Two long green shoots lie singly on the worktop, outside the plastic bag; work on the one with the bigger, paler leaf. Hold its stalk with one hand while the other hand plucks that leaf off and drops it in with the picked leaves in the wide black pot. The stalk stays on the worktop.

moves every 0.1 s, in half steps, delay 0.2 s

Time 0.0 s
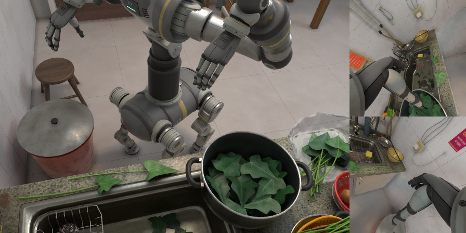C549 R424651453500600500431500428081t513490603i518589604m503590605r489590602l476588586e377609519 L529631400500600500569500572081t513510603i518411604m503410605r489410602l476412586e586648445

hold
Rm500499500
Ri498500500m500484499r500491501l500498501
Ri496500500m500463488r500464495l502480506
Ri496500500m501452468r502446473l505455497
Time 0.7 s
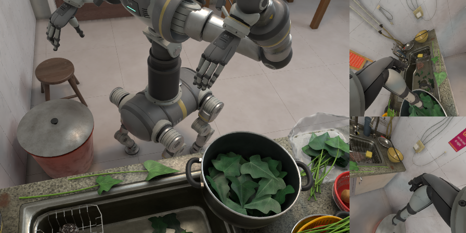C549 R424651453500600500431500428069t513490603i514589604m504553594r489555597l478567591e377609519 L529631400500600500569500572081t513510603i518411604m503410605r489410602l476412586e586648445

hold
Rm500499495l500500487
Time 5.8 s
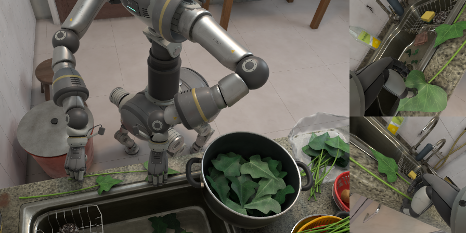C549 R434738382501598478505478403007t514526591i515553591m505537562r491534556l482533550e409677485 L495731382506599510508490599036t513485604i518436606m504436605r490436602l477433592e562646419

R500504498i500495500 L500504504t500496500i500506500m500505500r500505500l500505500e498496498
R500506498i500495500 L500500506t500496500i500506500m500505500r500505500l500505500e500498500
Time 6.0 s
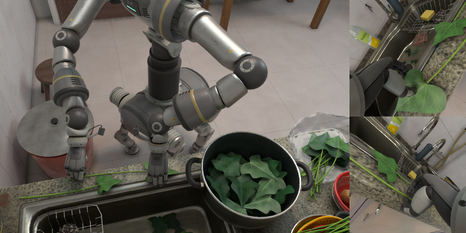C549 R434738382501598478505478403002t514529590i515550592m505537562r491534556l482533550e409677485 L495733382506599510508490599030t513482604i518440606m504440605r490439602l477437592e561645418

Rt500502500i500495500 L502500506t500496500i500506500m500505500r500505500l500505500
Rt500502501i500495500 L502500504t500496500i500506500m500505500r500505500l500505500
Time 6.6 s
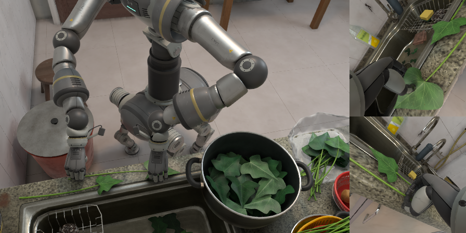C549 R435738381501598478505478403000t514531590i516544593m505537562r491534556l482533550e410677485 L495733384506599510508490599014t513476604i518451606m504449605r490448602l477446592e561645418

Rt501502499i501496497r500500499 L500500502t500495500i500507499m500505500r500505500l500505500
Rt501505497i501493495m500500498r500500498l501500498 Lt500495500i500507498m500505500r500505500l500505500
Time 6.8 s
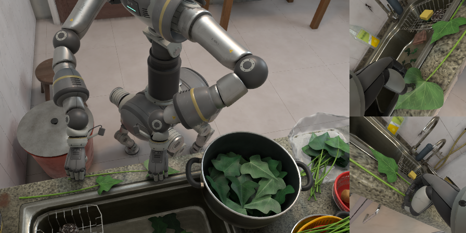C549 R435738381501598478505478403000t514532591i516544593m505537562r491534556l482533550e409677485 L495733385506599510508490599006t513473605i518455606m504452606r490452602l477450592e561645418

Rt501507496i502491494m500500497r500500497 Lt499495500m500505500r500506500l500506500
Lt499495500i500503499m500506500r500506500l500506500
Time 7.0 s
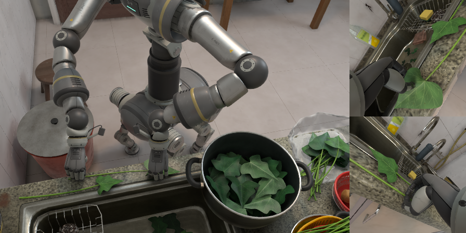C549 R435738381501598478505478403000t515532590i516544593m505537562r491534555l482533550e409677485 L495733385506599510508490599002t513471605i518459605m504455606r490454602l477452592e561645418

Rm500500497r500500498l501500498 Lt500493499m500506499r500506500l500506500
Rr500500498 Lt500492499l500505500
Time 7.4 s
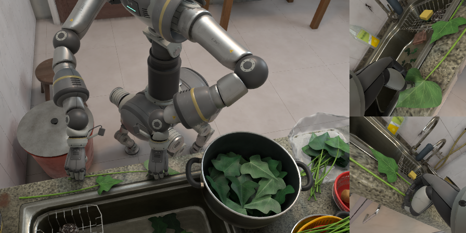C549 R435738381501598478505478403000t514531590i516543593m506537558r492533552l483533547e410677485 L495732385506599510508490599000t513470606i518458605m503459606r489461603l477459592e562645418

Rm500500497r500500498 Lt501484494i499508497m500505497
Rr500500498l500500498 Lt501483495m501506498
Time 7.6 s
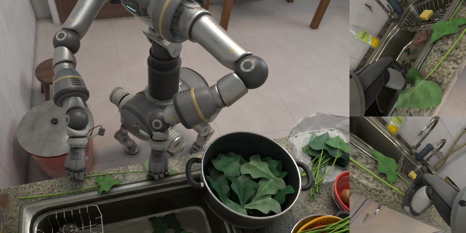C549 R435738381501598478505478403000t514531590i516543593m506537557r492533551l482533546e410677485 L495733385506599510508490599000t513469605i518458605m503459606r489461603l477460592e561645418

Rm500500498r500500498 L504498500i499508497
Rm500500498r500501498l500501498 L508498501
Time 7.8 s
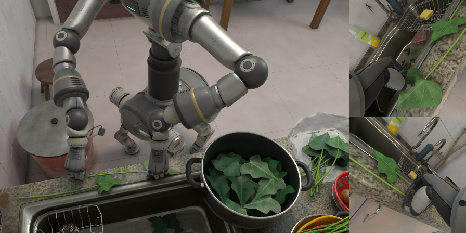C549 R435738381501598478505478403000t514531590i516543593m506537555r492533550l482533545e410677485 L495733385506599510508490599000t513469605i518459605m503459606r489461603l477460592e561645418

Rm500501498 L514496503t501483494
Rr500501499 L516496503i499509497
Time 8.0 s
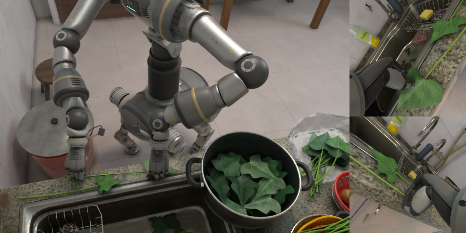C549 R435738381501598478505478403000t514531590i516543593m506537554r492533549l482533544e410677485 L496732385506599510508490599000t513469606i518458605m504459607r489461603l477461592e563646419

Rr500501499l500501499 L518492503
L522488506
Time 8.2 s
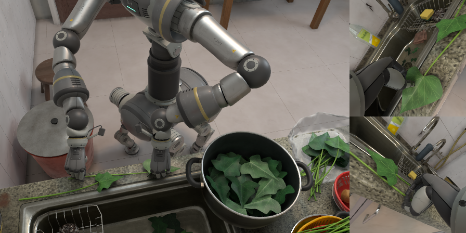C549 R435738381502598478505478403000t514531590i516543593m506538553r492534548l482534543e410677485 L498732386506599510508490599000t513469606i518458605m504459607r489461603l477461592e565647421

Rr500501499 L521480508m500507497
L517470507t500483494
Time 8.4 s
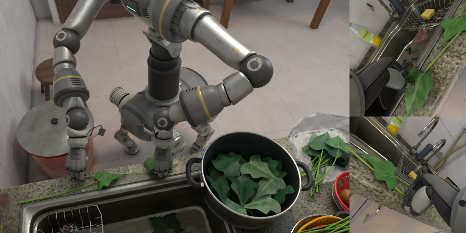C549 R435738381502598478506478403000t514531590i516543593m506538553r492535548l482535543e410677485 L500730386506599510508490599000t514468606i519458606m504459607r489461603l477461592e568648424

Rr499501499 L505458508
L499448510
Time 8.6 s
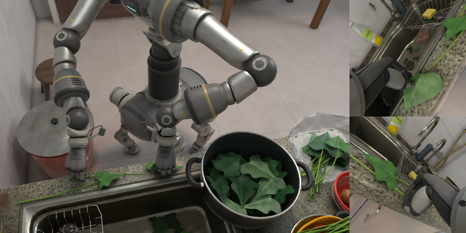C549 R435738381502598478505478403000t514531590i516543593m506538553r492535547l482535543e410677485 L502727387506599510508490599000t514468606i519458606m504459607r489461603l477461592e572651427

L495448510
L493456509
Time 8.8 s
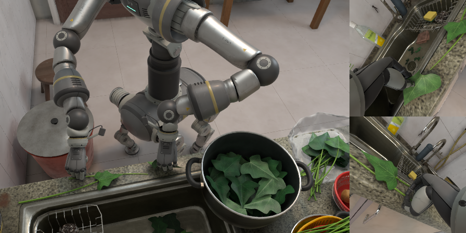C549 R435738381502598478505478403000t514531590i516543593m506538553r491536547l482535543e410677485 L502721388506599510508490599000t514468606i519458606m503459607r489461603l477461592e575653430

L494474505
hold
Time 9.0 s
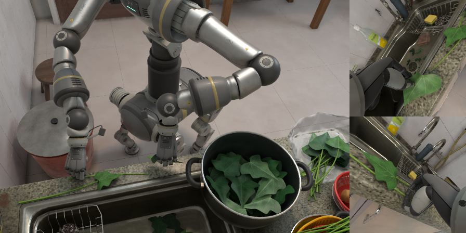C549 R435738381502598478505478403000t514531590i516543593m506538553r491536547l482535543e410677485 L501716389506599510508490599000t514468606i519458606m503459607r489461603l477461592e576653431

hold
hold
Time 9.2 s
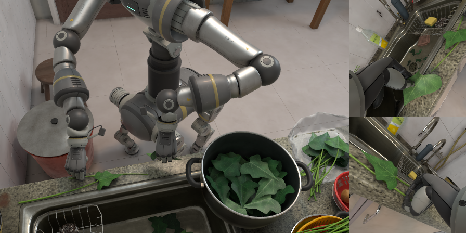C549 R435738381502598478505478403000t514531590i516543593m506538553r491536547l482535543e410677485 L501715390506599510508490599000t514468606i519458606m503459607r489461603l477461592e576653431

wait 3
L498502498
hold
L500500498
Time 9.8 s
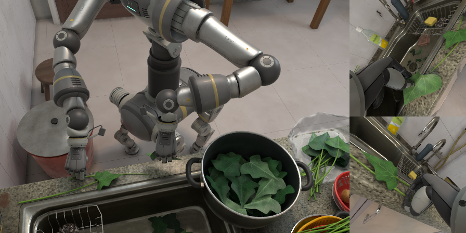C549 R435738381502598478505478403000t514532590i516543593m506538553r491536547l482535543e410677485 L501715390506599510508490599000t514468606i519458606m503459607r489461603l477461592e575653431

hold
hold
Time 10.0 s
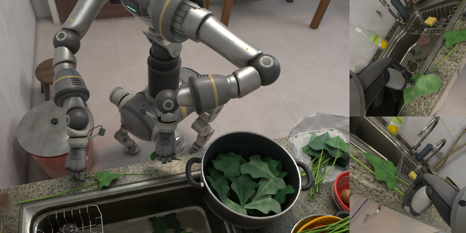C549 R435738381502598478505478403000t514531590i516543593m506538553r491536547l482535543e410677485 L501715389506599510508490599000t514468606i519458606m503459607r489461603l477461592e575653431

L498490500
L498474500
L500454500498498502500
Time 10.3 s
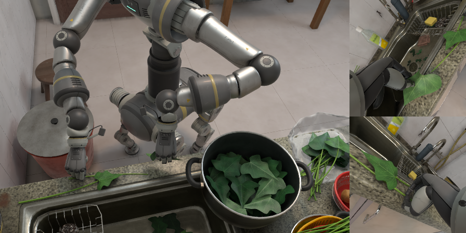C549 R435738381502598478505478403000t514531590i516543593m506538553r491536547l482535543e410677485 L501715389506599510508490599000t514468606i519458606m503459607r489461603l477461592e575653431

L504434500496496502500e509504511
L516420497496494500500
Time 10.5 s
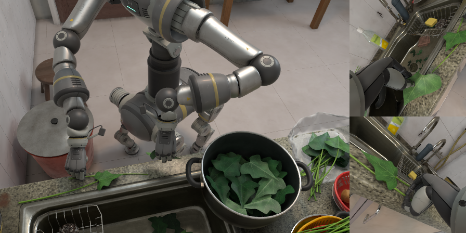C549 R435738381502598478505478403000t514531590i516543593m506538553r491536547l482535543e410677485 L501711389506599510508490599000t514468606i519458606m503459607r489461603l477461592e576654432

L529416494498494500500
L547420492498494502500
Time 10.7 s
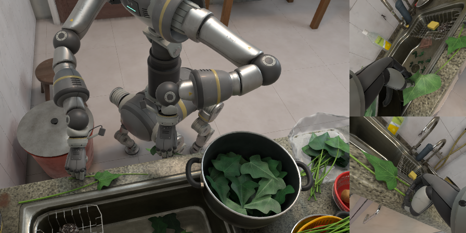C549 R435738381502598478505478403000t514531590i516543593m506538553r491536547l482535543e410677485 L501703389505600508506492599000t514468606i519458606m503459607r489461603l477461592e578655434

L563430487496494502500
L578446484496494502500
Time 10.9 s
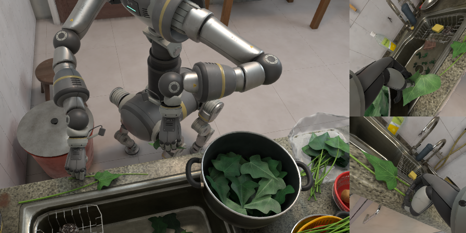C549 R435738381502598478505478403000t514531590i516543593m506538553r491536547l482535543e410677485 L505693388505600507504493600000t514468606i519458606m503459607r489461603l477461592e580658437

L586462483496494500500e526538552
L592482483496494500500e524534556
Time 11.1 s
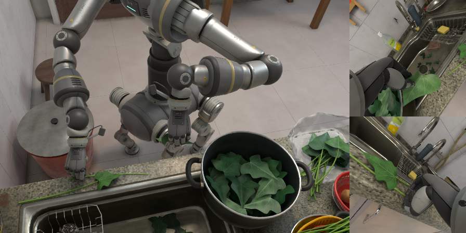C549 R435738381502598478505478403000t514531590i516543593m506538553r491536547l482535543e410677485 L513686387504600505502495600000t514468606i519458606m503459607r489461603l477461592e582663443

L594496482496494500500e519538558
L594510480496494502500e515536557
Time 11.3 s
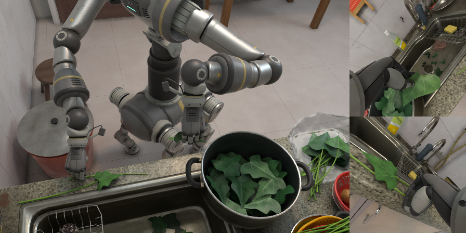C549 R435738381502598478505478403000t514532590i516543593m506538553r491536547l482535543e410677485 L523683385503600504500496600000t514468606i519458606m503459607r489461603l477461592e585667449

L592522481496494502500
L588538483496492500500
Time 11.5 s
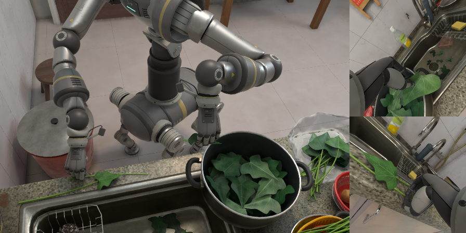C549 R435738381501598478505478403000t514531590i516543593m506538553r491536547l482535543e410677485 L533683383503600503497498600000t514468606i519458606m503459607r489461603l477461592e587671455

L582550483496492502500
L569562486496494502500
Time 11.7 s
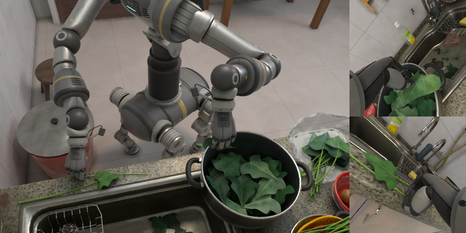C549 R435738381502598478505478403000t514532590i516544593m506538553r491536547l482535543e410677485 L544686381502600501495499600000t514468606i519458606m503459607r489461603l477461592e588675461

L557568489496494500500
L541566493496496500500
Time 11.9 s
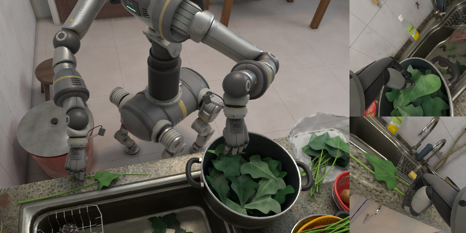C549 R435738381502598478505478403000t514532590i516544593m506538553r491536547l482535543e410677485 L552692379501600500492500600000t514468606i519458606m503459607r489461603l477461592e588678467

L524558496496496502500e500512528
L512544497t500490496i498503498m500500498r499495501l498495501e499508516
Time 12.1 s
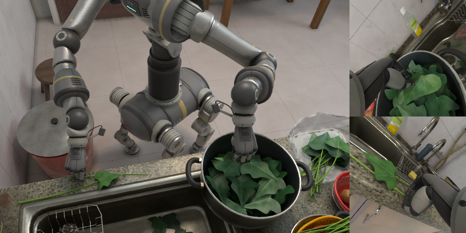C549 R435738381502598478505478403000t514532590i516544593m506538553r491536547l482535543e410677485 L558699378501600498490502599000t514468606i519458606m503459607r489461603l477461592e588681471

L506530498498498500500t499506499i500487501m499485500r499485501l497483502
L500518498t499521499i499474500m500472500r499474501l499471500
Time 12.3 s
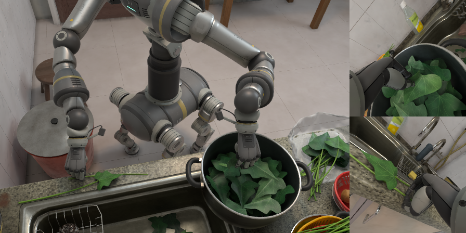C549 R435738381501598478505478403000t514532590i516543593m506538553r491536547l482535543e410677485 L560705378501600497489503599000t514469606i519458606m503459607r489461603l477460592e588682473

Lt499525500i499473500m500473500r499475500l501475499
Lt500519500i499482499m501485499r501485499
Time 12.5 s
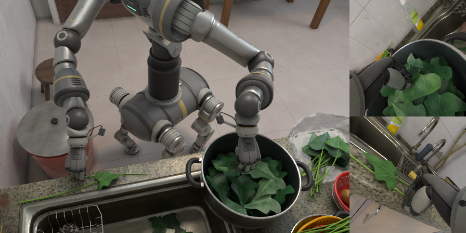C549 R435738381502598478505478403000t514532590i516544593m506538553r491536547l482535543e410677485 L561708378501600497488504599004t513469605i518453606m503452606r489453603l474451594e587683474

Lm500494498r501492498l502492499
Lm500498499r501495499
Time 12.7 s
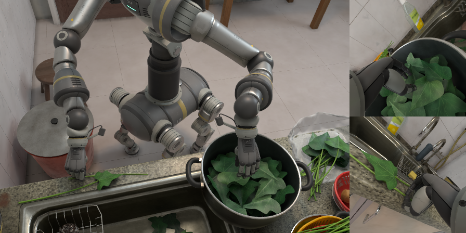C549 R435738381502598478505478403000t514532590i516544593m506538553r491536547l482535543e410677485 L561709377501600496488504599042t513487605i518433606m503433607r488436604l475433593e587683474

hold
L500500500
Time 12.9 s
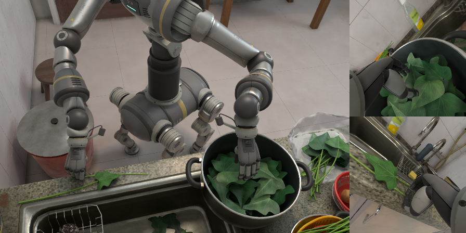C549 R435738381502598478505478403000t514532590i516544593m506538553r491536547l482535543e410677485 L561708377501600496488504599049t513492605i518430605m503430605r489431602l476428592e587683474

hold
Rt501507497i502492495 L500498500
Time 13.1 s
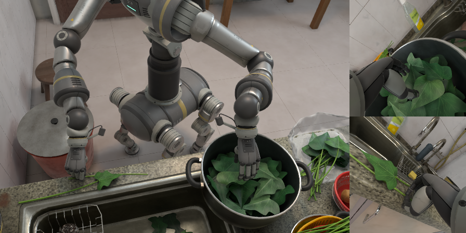C549 R435738381502598478505478403000t514532590i516544593m506538553r491536547l482535543e410677485 L561708377501600496488504599050t513492605i518429605m503430605r489429602l477427592e587683474

Rt501504498i501496496m500500502r500500501l500500501 L500492500
R498502502t500498500i500504499m500499506r501499505l500499503 L500482500
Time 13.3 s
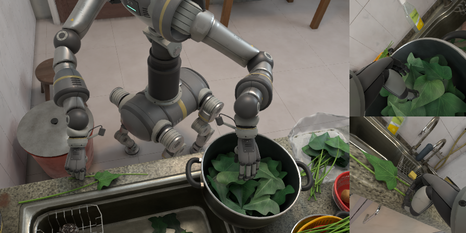C549 R435738381502598478505478403000t514532590i516544593m506538553r491536547l482535543e410677485 L561708377501600496488504599050t513492605i518429605m503430605r489429602l477427592e587683474

R498500502t500495500i499508499r501497506l501498506 L500472498
R498496502t500494501i499509500r500499507l501499504 L500462500
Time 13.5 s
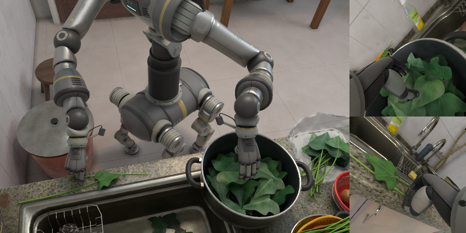C549 R435738381502598478505478403000t514532590i516544592m506538554r491536547l481535543e410677485 L561707378500600496488504599050t513492605i518429605m503430605r489429602l477427592e588682473

R498492502t500494501 L500454502
R500488502t500497501i500502500m500500502l500500501 L500448504
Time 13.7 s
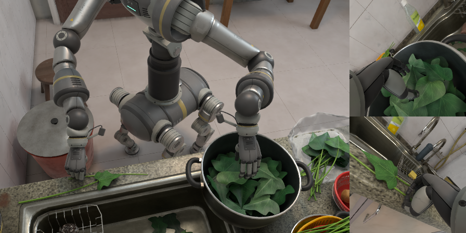C549 R435738381501598478505478403000t514530590i515549591m506537558r492534552l482533547e409677485 L561704377501600496488504599050t513492605i518429605m503430605r489429602l477427592e588681472

R502478500t500499500m500500504r500500501l500500501 L499444508
R500466502t500498500i500502500 L497442512
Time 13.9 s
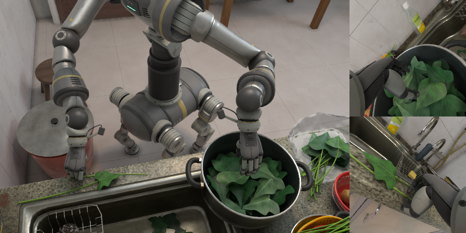C549 R434737382501598478505478403006t514526590i515553592m506537559r492534555l482534548e409676485 L561698378501600496488504599050t513492605i518429605m503430605r489429602l477427592e588680471

R497448508t500495501i499505500l500500501 L497444516
R495438514t499492500i498509500 L499448518
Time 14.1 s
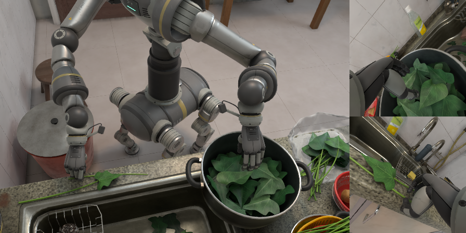C549 R435734382501598478505478403007t514526590i515553592m506537561r492534555l482534548e407675486 L561692379501600496488504599050t513492605i518429605m503430605r489429602l477427592e589679470

R494434522t499491500i498510500 L498452522
R494438530t499492500i499508500 L496458526
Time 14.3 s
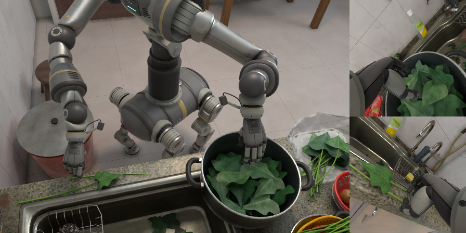C549 R434728383501598478505478403011t514523591i514556592m506537562r492534555l482534549e402671487 L560685381501600496488504599050t513492605i518429605m503430605r489429602l477427592e589678469

R494452530e471484512 L496468524e506488502
R494468526e469486515 L499480518
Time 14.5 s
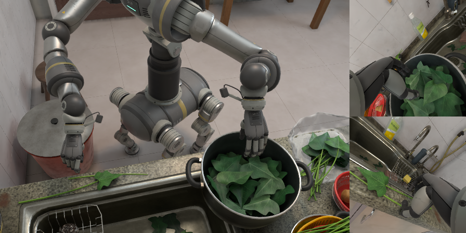C549 R433721385501598478505478403020t514517591i514562592m506537562r492534555l482533549e397668489 L560680383501600496488504599050t513492605i518429605m503430605r489429602l477427592e589677469

R499486516502498500500e479492506 L499490508
Re494498502
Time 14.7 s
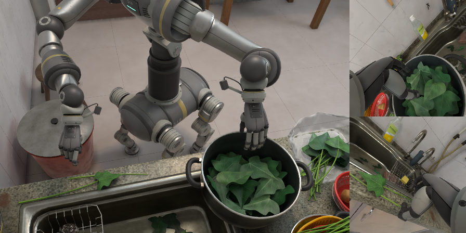C549 R433715389501597478505478403025t513514591i513565592m506537562r492534555l482533549e394666491 L560677386501600496488504599050t513492605i518429605m503430605r489429602l477427592e590676469

R500500498500500500500
hold
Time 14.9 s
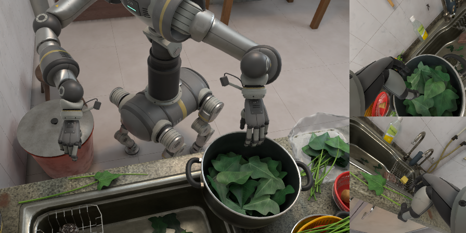C549 R432715390501598479506479402025t513514591i513565592m506537562r492534555l482533549e393666491 L560676386501600496488504599050t513492605i518429605m503430605r489429602l477427592e590676469

hold
hold
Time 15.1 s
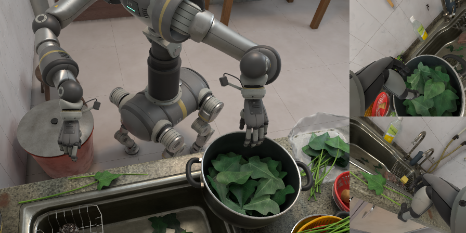C549 R433715390501598478506478403025t513514591i513565592m506537562r492534555l482533549e393666491 L560676386501600496488504599050t513492605i518429605m503430605r489429602l477427592e590676469

hold
hold
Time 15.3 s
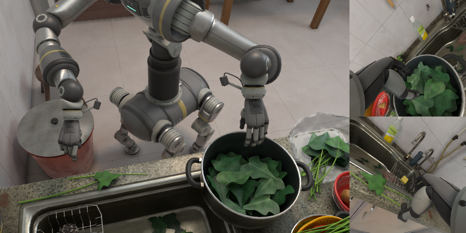C549 R432715390501598479505479402025t513514591i513565592m506537562r492534555l482533549e393666491 L560676386501600496488504599050t513492605i518429605m503430605r489429602l477427592e590676469

hold
hold
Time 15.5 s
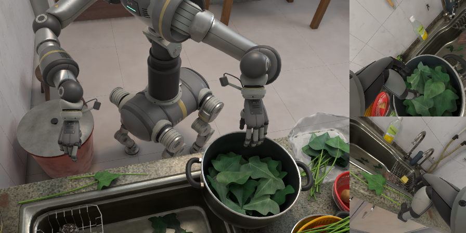C549 R432715390501598479506478402025t513514591i513565592m506537562r492534555l482533549e393666491 L560676386501600496488504599050t513492605i518429605m503430605r489429602l477427592e590676469

hold
hold
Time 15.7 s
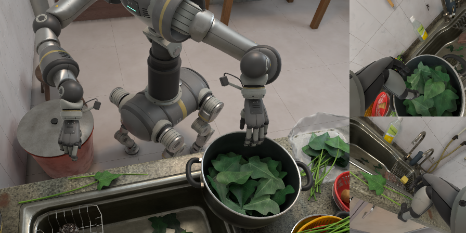C549 R432715390501598479506478402025t513514591i513565592m506537562r492534555l482533549e393666491 L560676386501600496488504599050t513492605i518429605m503430605r489429602l477427592e590676469

hold
hold
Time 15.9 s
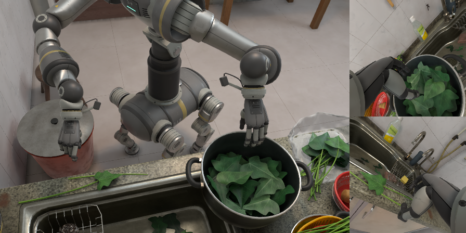C549 R432715390501598479506478403025t513514591i513565592m506537562r492534555l482533549e393666491 L560676386501600496488504599050t513492605i518429605m503430605r489429602l477427592e590676469

hold
hold
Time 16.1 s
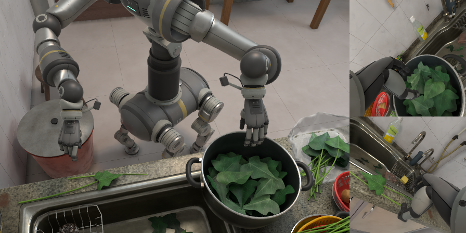C549 R432715390501598479506478403025t513514591i513565592m506537562r492534555l482533549e393666491 L560676386501600496488504599050t513492605i518429605m503430605r489429602l477427592e590676469

done
